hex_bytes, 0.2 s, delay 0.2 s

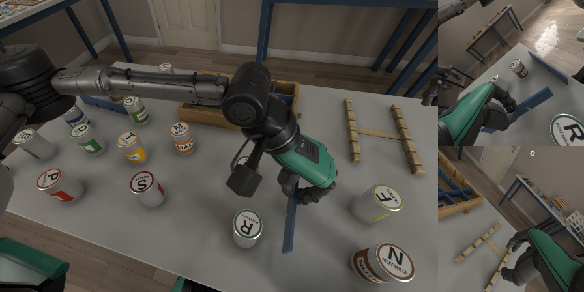R 412 269 278, 2 100 1, 9 -1 100, 40, tips 15 19 124, 24 74 126, 6 75 125, -10 41 66, -21 39 59. L 123 341 145, 0 100 0, -96 0 29, 0, tips 15 -39 124, 24 -54 125, 7 -54 125, -10 -40 59, -21 -40 53. Base. Head 17 43. Camera 1244, -4 79 61, 100 5 0

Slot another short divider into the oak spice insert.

80080080080080080093E8008008008008008008008008008008008008008008005ED8F6756800800800FFF8017F97F48008008008008008007FA7F67F3800800800800800800800800
